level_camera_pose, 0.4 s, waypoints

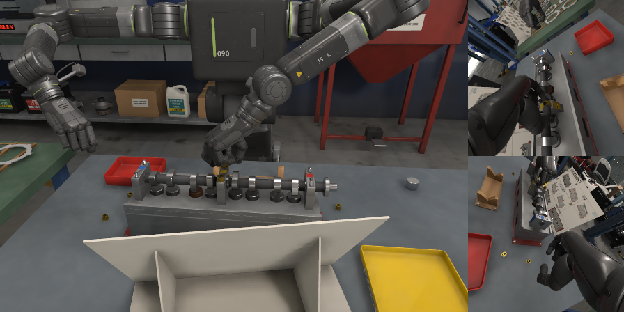R -379 399 725, 0 100 0, 80 0 -60, 12, tips 18 28 106, 18 66 108, 7 44 74, -10 40 66, -22 39 60. L -34 419 668, 0 100 -1, 98 0 17, 2, tips 18 -34 106, 18 -58 108, 6 -45 63, -11 -42 56, -22 -42 51. Base. Camera 582, -1 50 86, 100 2 0
R405600431500600500580500440012t500500500i500500500m500500500r500500500l500500500 L492605417500600499598500517002t500500500i500500500m500500500r500500500l500500500 B500500500

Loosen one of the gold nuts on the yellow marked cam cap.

Rl500500499 L492605417500600501586499550000t501490495i502510494m500500501l501501501
